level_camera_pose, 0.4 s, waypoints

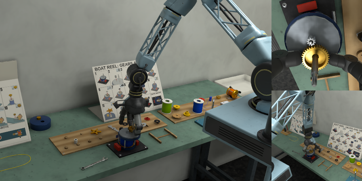R 44 846 1483, 0 100 -1, -31 1 95, 40, tips 0 -35 158, 30 94 176, 0 28 160, -30 94 176. Base. Camera 926, 3 40 92, 100 -7 0
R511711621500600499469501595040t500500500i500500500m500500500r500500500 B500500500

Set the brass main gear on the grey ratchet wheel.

R511712621500600499469500595043t500498503m500501500
